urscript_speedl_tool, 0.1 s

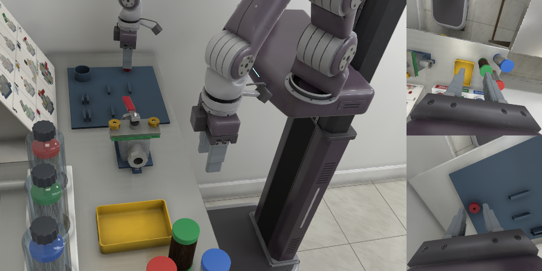R -134 801 1263, -1 100 0, 8 0 -100, 39. L 97 586 623, 1 100 0, 27 0 -96, 43. Base. Camera 1698, 9 65 76, 99 -14 0

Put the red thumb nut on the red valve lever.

speedl(in_tool([0.002, 0.003, 0.018, 0.00, 0.00, 0.00]), a=5) # right
rq_move(148) # right
speedl(in_tool([0.000, 0.000, 0.000, 0.00, 0.00, 0.00]), a=5) # left
rq_move(138) # left
set_base([0.000, 0.000, 0.00])
